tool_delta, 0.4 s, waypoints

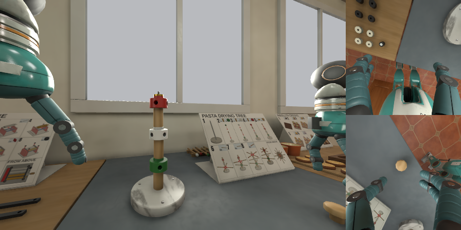R 390 138 278, -3 100 -3, -28 -4 -96, 70, tips 0 -44 146, 12 43 147, -12 43 146. L -212 63 144, 1 100 0, 86 0 51, 126, tips 0 75 145, 12 -74 147, -12 -74 147. Base. Head -31 0. Camera 256, 0 0 100, 100 0 0

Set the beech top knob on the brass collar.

R509499515504503495501t500500500i500501500m500501500 L500500500 B500500500
